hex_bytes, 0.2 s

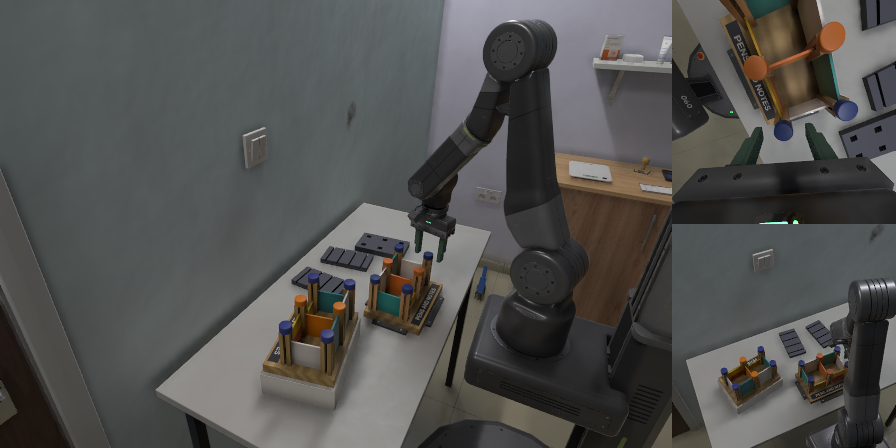R 265 624 992, 0 100 0, -73 0 69, 60. Base. Camera 747, 0 47 88, 100 -1 0

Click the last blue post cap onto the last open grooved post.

8057F7738800800800754800800800
